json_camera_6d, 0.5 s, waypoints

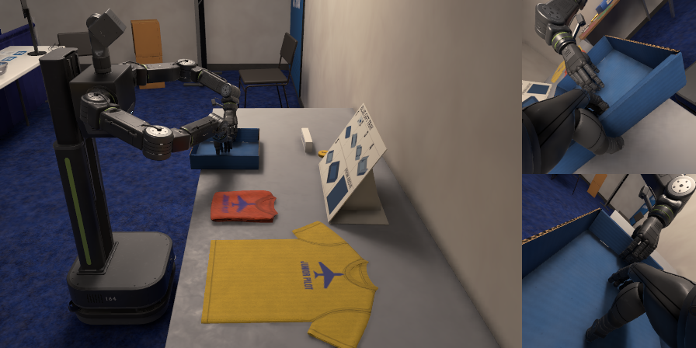R -166 -79 1869, 1 88 48, 14 -48 87, 79, tips 13 -6 105, 18 85 105, 3 85 105, -11 85 103, -23 84 88. L -150 -164 2015, -1 89 46, 0 -46 89, 42, tips 13 -16 104, 18 -70 105, 3 -70 106, -10 -69 102, -24 -69 92. Base. Camera 808, 1 -89 -46
{"right": {"position": [-0.166, -0.079, 1.869], "rotation": [-0.989, -0.062, 0.131, 0.145, -0.475, 0.868], "gripper": 0.079, "thumb": [0.013, -0.006, 0.105], "index": [0.018, 0.085, 0.105], "middle": [0.003, 0.085, 0.105], "ring": [-0.011, 0.085, 0.103], "little": [-0.023, 0.084, 0.088]}, "left": {"position": [-0.150, -0.164, 2.015], "rotation": [-1.000, -0.004, -0.006, -0.004, -0.464, 0.886], "gripper": 0.042, "thumb": [0.013, -0.016, 0.104], "index": [0.018, -0.070, 0.105], "middle": [0.003, -0.070, 0.106], "ring": [-0.010, -0.069, 0.102], "little": [-0.024, -0.069, 0.092]}, "base": [0.000, 0.000, 0.000]}

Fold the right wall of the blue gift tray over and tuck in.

{"right": {"position": [-0.166, -0.068, 1.874], "rotation": [-0.989, -0.071, 0.127, 0.146, -0.453, 0.880], "gripper": 0.080, "thumb": [0.014, -0.008, 0.104], "index": [0.018, 0.084, 0.105], "middle": [0.001, 0.093, 0.105], "ring": [-0.011, 0.085, 0.103], "little": [-0.023, 0.085, 0.088]}, "left": {"position": [-0.148, -0.165, 2.022], "rotation": [-1.000, -0.006, -0.008, -0.004, -0.466, 0.885], "gripper": 0.044, "thumb": [0.013, -0.010, 0.104], "index": [0.018, -0.067, 0.105], "middle": [0.003, -0.066, 0.105], "ring": [-0.010, -0.069, 0.102], "little": [-0.023, -0.070, 0.092]}, "base": [0.000, 0.000, 0.000]}
